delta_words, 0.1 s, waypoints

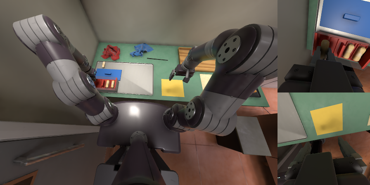R 271 561 319, 0 100 0, 100 0 -8, 94. L -369 650 367, -15 99 3, 99 15 -3, 23. Base. Camera 779, 0 93 36, 100 0 0

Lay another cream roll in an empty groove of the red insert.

R right 1 tipaway 0 L left 7 near 7 tipaway 0 close 3 B500500500
